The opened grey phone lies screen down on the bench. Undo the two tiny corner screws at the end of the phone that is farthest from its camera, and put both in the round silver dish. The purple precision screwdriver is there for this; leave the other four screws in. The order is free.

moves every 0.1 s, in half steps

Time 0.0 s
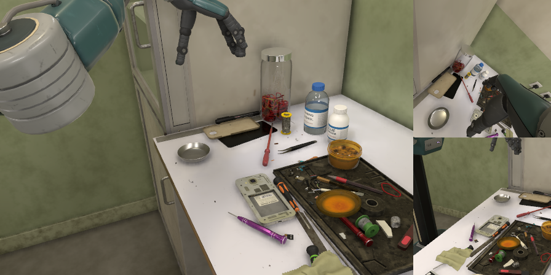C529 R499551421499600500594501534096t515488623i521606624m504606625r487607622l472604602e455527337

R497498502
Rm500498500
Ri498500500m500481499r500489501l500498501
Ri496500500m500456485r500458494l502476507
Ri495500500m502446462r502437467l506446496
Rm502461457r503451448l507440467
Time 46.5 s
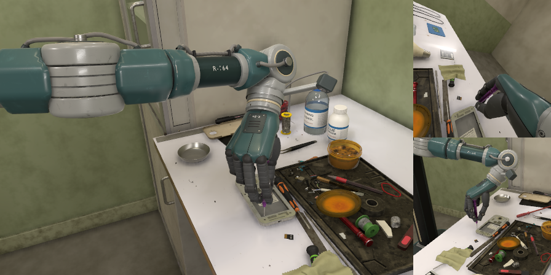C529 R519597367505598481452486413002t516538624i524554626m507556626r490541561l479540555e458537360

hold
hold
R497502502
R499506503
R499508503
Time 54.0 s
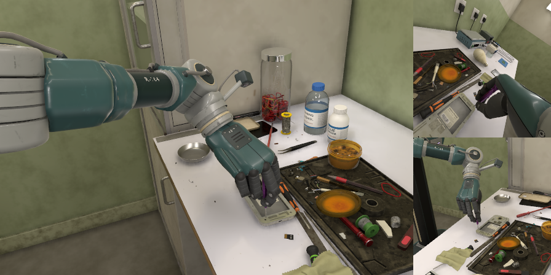C529 R519598368519598497560486421001t515539624i524553625m506555625r490541561l479540555e450527324

R498498501m500498499
hold
hold
R497502502
R496504500
R496506500
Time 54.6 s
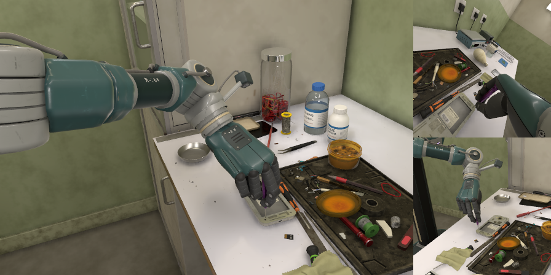C529 R519598368519598497560486421001t516538624i524553625m506555625r490541561l479540555e450527324

R497504499
R498504501
R498504501e502498503
Re501498502
hold
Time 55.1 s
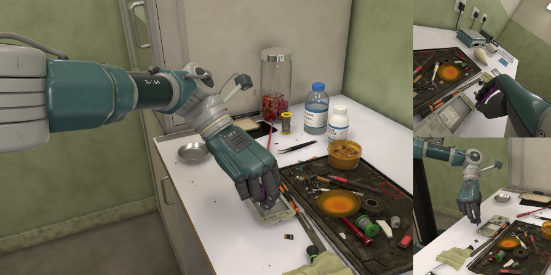C529 R518600368519598497560486421001t516538624i524553625m506555625r490541561l479540555e450527324

R498502501
hold
hold
hold
R496504500500488500500
R496508500500476500500
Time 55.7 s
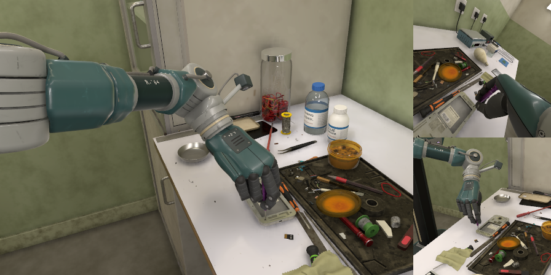C529 R519600368519598498562486423001t516538624i524553625m506555625r490541561l479540555e450527324

R495508496500460500500
R497508495498448501500
R497508495498442501500e466498446
R498508497498442501500e465500449
R496508498500442500500e463504448
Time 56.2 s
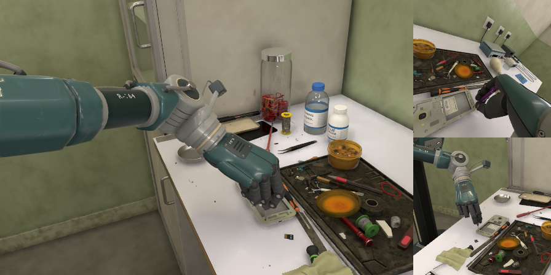C529 R518600368518598505588486455000t516538624i524553625m506554625r490541561l479540555e443527312

R498506497500442500500e462500451
R498506497500450500500
R499506498500464500500
R497506499500480500500
hold
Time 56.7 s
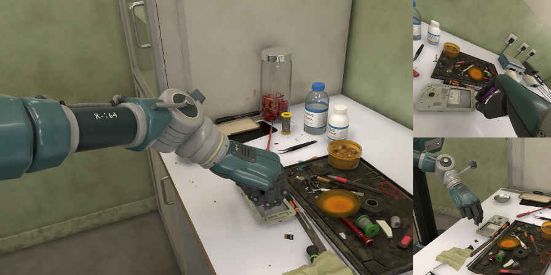C529 R518600368516598512598486489000t516538624i524553625m506554625r490541561l479540555e437527304

hold
hold
R496506498498490501500
R496506498498476501500
R495508496499460503500
